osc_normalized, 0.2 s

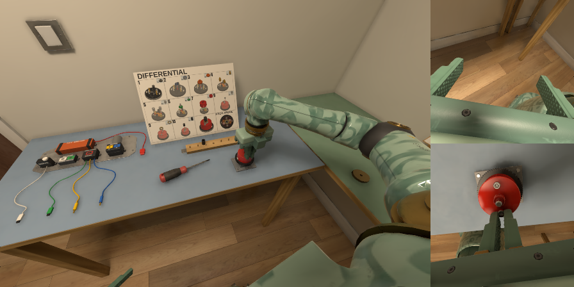R 448 -317 881, 1 0 -100, -10 -100 -1, 8. L 290 134 698, 45 -73 -52, -82 -57 9, 110. Base. Camera 160 -36 1323, 63 -32 -71, -45 -89 0

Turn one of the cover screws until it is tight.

[0.005, 0.014, 0.000, 0.001, 0.008, -0.713, 0.89, 0.000, 0.000, 0.000, 0.000, 0.000, 0.000, -1.00, 0.000, 0.000, 0.000]
